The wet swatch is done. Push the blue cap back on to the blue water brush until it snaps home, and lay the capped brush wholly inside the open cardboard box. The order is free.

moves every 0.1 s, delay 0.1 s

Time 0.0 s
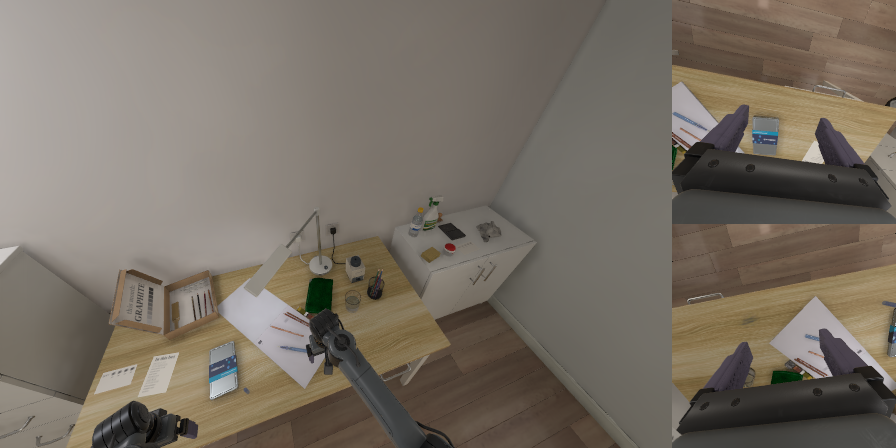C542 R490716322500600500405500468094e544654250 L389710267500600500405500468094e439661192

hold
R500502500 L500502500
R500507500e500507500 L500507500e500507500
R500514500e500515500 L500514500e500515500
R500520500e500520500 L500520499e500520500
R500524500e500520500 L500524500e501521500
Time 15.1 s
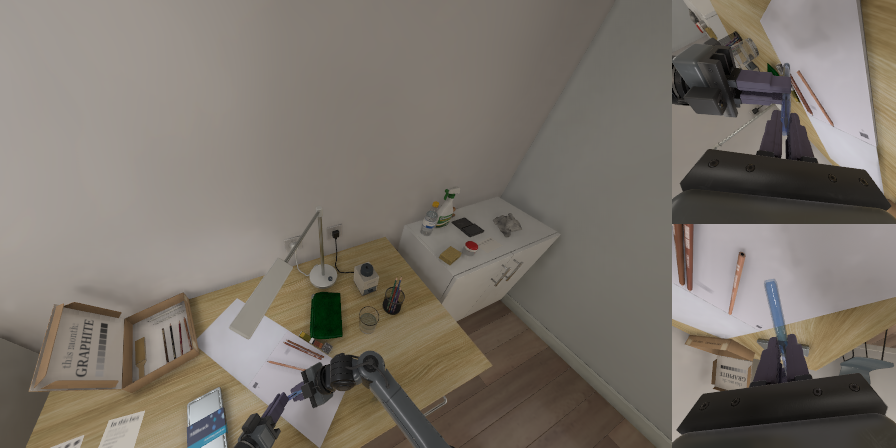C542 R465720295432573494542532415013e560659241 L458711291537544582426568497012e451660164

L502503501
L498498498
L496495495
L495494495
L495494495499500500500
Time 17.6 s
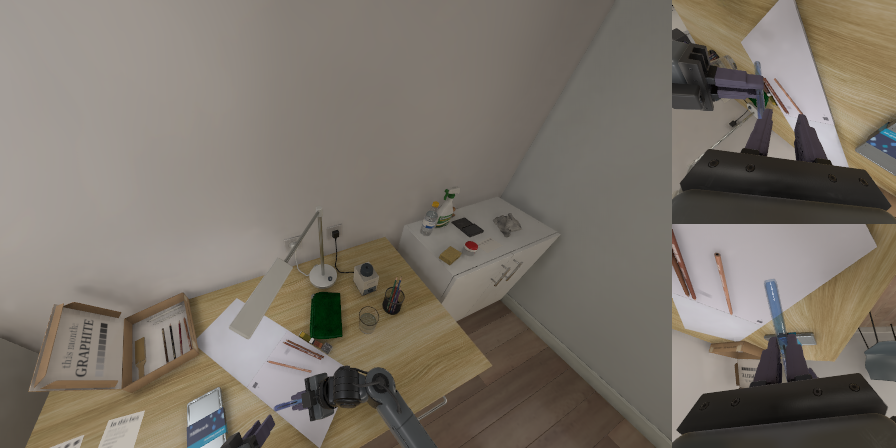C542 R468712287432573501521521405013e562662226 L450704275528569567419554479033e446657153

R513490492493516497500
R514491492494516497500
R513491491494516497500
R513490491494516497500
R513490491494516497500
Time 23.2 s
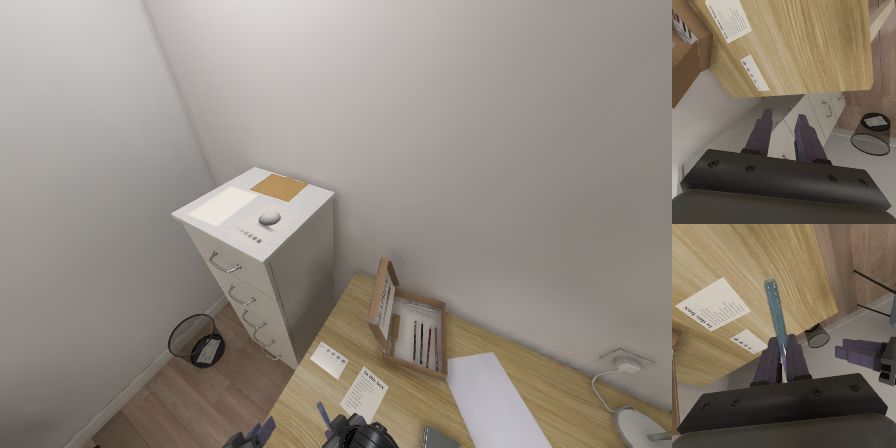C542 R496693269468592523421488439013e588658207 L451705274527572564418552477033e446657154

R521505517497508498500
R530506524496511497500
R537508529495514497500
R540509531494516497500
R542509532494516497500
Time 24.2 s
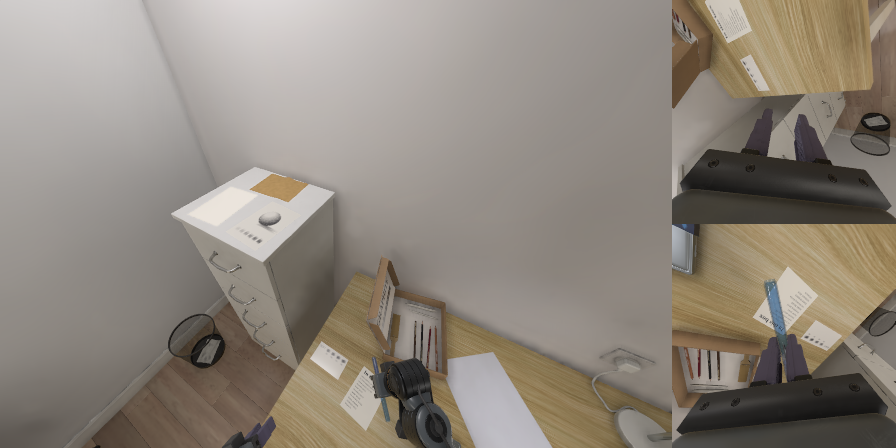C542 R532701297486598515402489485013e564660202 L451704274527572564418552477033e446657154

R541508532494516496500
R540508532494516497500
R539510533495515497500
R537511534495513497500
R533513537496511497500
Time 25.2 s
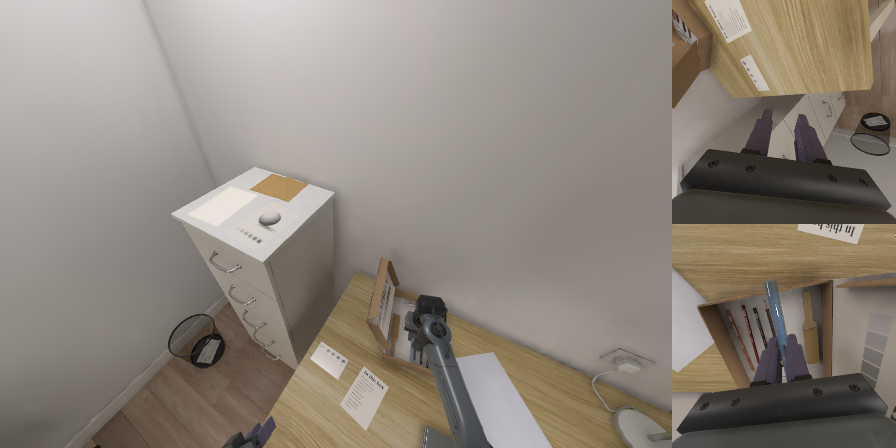C542 R569716337500600500405500532013e566658246 L451704274527572564418552477033e446657154

R503511522
R501507514500500500500
R501504508
R500502504
R500501501
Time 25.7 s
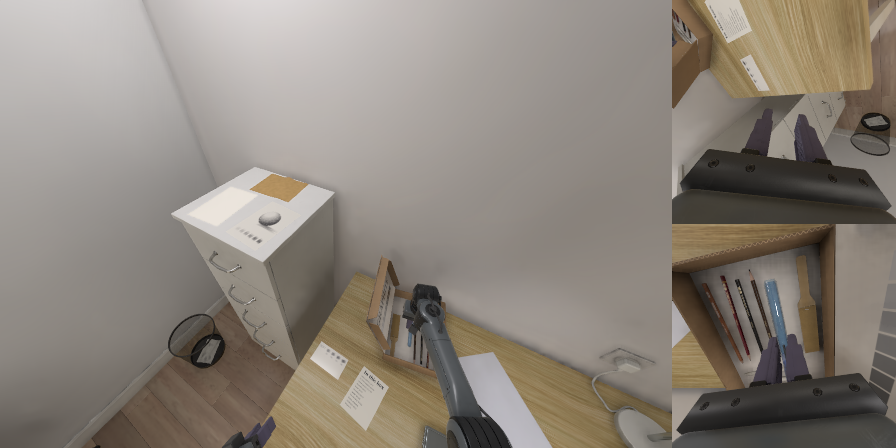C542 R571721348500600500406500533013e566653259 L451705274527572564418552477033e446657154

hold
hold
R500507500
R499516500
R499527500
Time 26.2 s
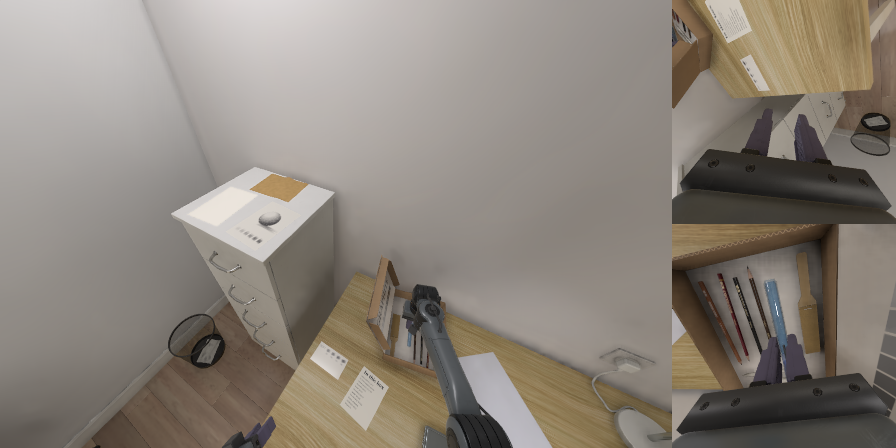C542 R571724348500600500406500533013e565652259 L451705274527572564418552477033e446657154

R500533500
R501530500
R500523501
R500516500
R500510500
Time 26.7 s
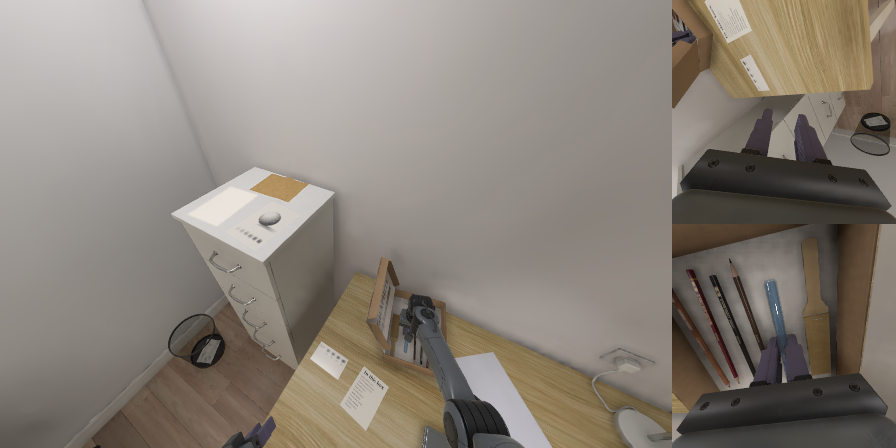C542 R571739349500600500406500533013e565649265 L451704274527572564418552477033e446657154

R500505500
hold
hold
R500500500500500500511
hold
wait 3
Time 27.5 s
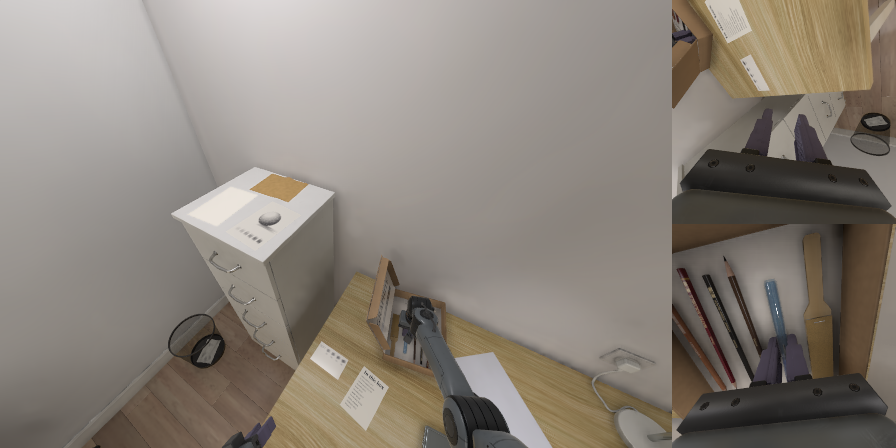C542 R571741349500600500406500533014e565648266 L451705274527572564418552477033e446657154

R500500500
R500499500
R500494500
R500488500
R500478499
R500469499500500500521
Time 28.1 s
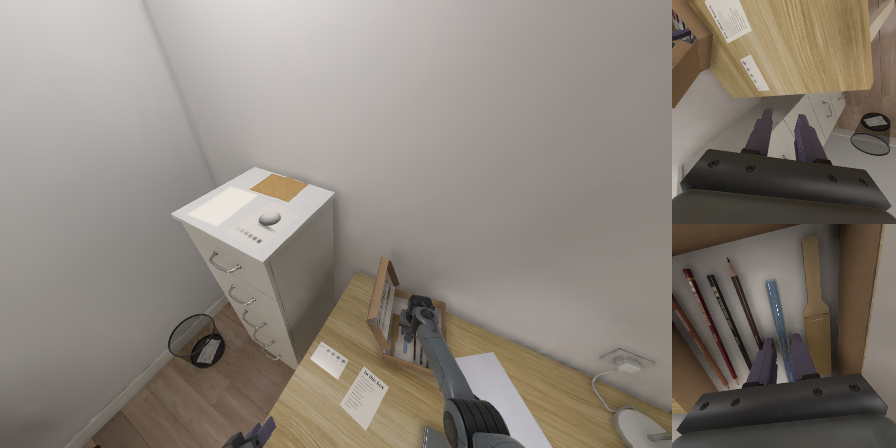C542 R571738349500600500406500533024e565649265 L451705274527572564418552477033e446657154

R500462500
R500457500
R500459500
R500466500
R500476500
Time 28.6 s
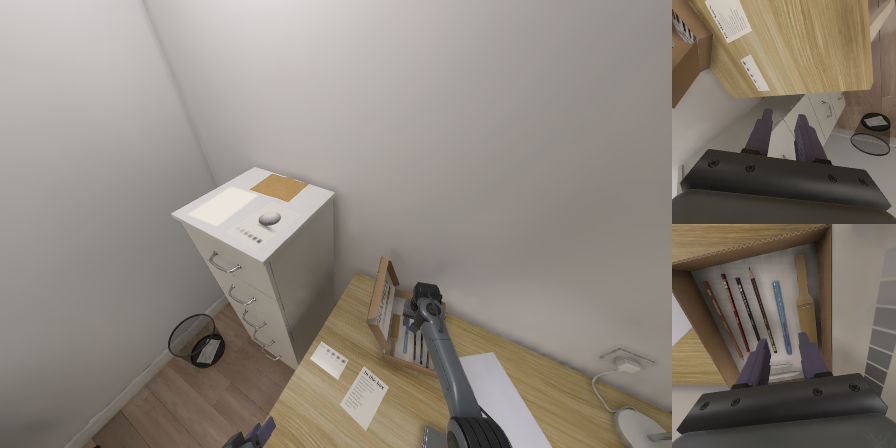C542 R571717348500600501406500533045e566653258 L451705274527572564418552477033e446657154

R500485500
R500493500
hold
hold
hold
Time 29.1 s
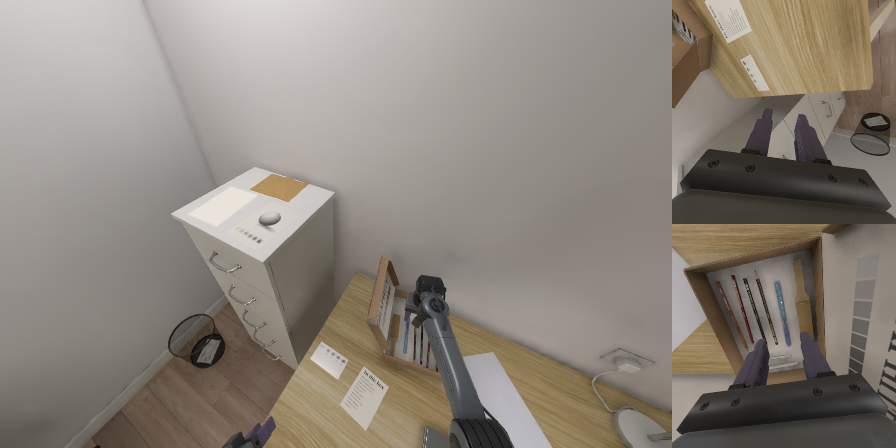C542 R571709348500600500406500533045e567653258 L451705274527572564418552477033e446657154

hold
hold
hold
hold
hold
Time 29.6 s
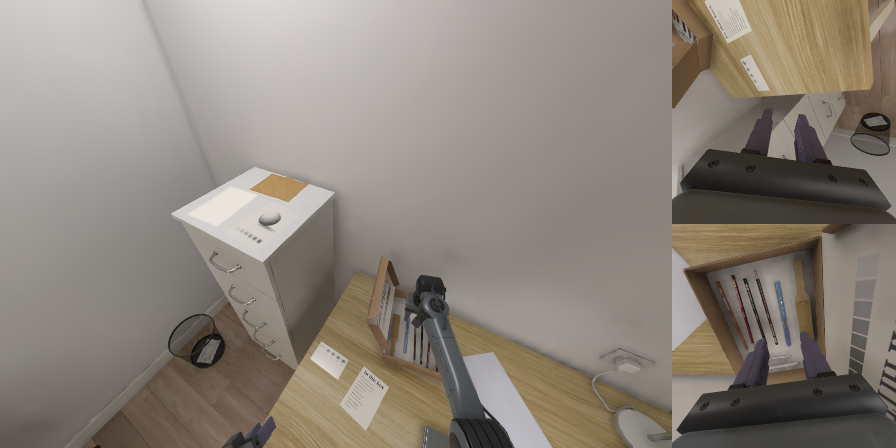C542 R571709348500600500406500533045e567653258 L451705274527572564418552477033e446657154

hold
hold
hold
hold
hold
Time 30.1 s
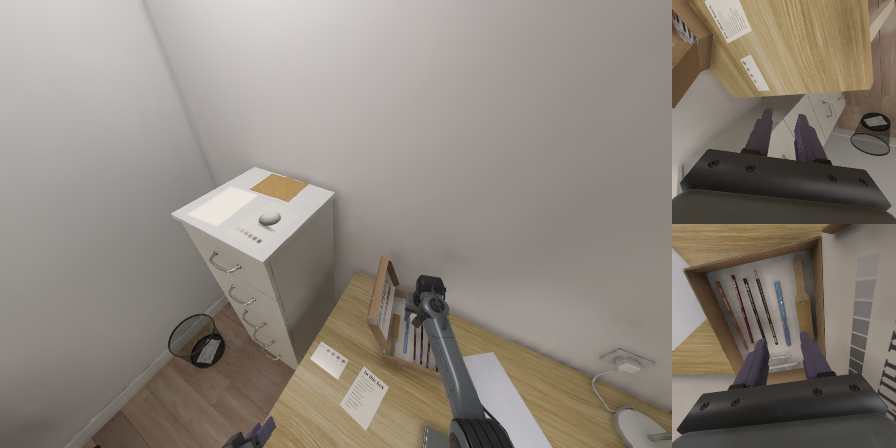C542 R571709348500600500406500533045e567653258 L451705274527572564418552477033e446657154

done
